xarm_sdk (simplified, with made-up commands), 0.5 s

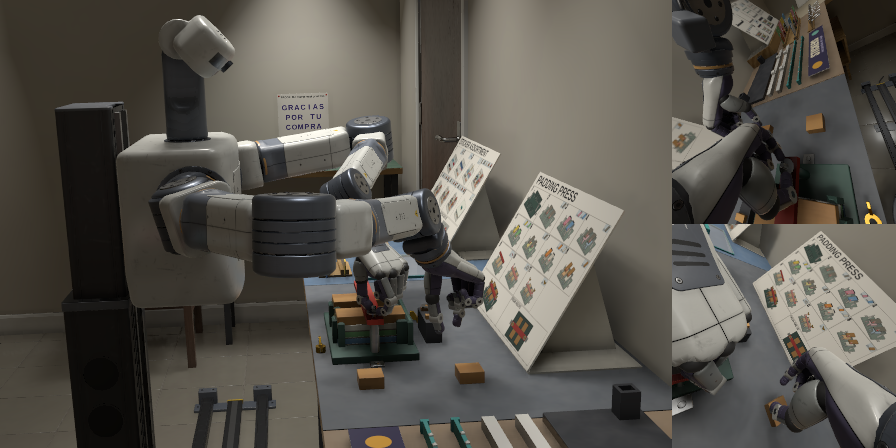R 470 -185 888, 0 0 -100, 77 63 0, 15, tips 15 26 124, 15 68 126, 6 44 75, -10 40 66, -22 39 60. L 361 -105 880, 0 0 -100, -50 86 0, 8, tips 17 -30 107, 18 -62 108, 6 -43 68, -10 -41 61, -21 -40 55. Base. Camera 213 -1449 1328, 6 98 -21, 100 -7 -3
right.set_servo_cartesian([470.0, -184.8, 887.9, 179.9, -0.2, 129.2])
right.set_gripper_position(134)
right.move_thumb(15.2, 25.7, 124.1)
right.move_index(15.2, 68.1, 125.6)
right.move_middle(6.2, 43.6, 74.6)
right.move_ring(-9.6, 40.0, 65.8)
right.move_little(-21.5, 38.8, 59.9)
left.set_servo_cartesian([361.0, -104.5, 879.8, 179.9, -0.2, -149.9])
left.set_gripper_position(71)
left.move_thumb(17.1, -29.9, 106.8)
left.move_index(17.7, -62.3, 108.3)
left.move_middle(6.3, -43.5, 67.7)
left.move_ring(-9.8, -40.9, 60.6)
left.move_little(-21.5, -39.9, 54.9)
base.move(0.0, 0.0, 0.0)

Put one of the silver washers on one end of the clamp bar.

right.set_servo_cartesian([469.9, -184.7, 887.9, 179.9, -0.2, 129.2])
right.set_gripper_position(130)
right.move_thumb(15.3, 25.6, 124.1)
right.move_index(15.3, 67.9, 125.3)
right.move_middle(6.2, 43.6, 74.7)
right.move_ring(-9.6, 40.0, 65.3)
right.move_little(-21.3, 38.8, 59.5)
left.set_servo_cartesian([361.4, -104.7, 874.5, 180.2, -0.6, -149.8])
left.set_gripper_position(51)
left.move_thumb(17.2, -31.4, 105.4)
left.move_index(17.9, -59.2, 107.0)
left.move_middle(6.3, -43.5, 67.8)
left.move_ring(-9.9, -40.8, 60.7)
left.move_little(-21.0, -40.4, 54.6)
base.move(0.0, 0.1, 0.0)
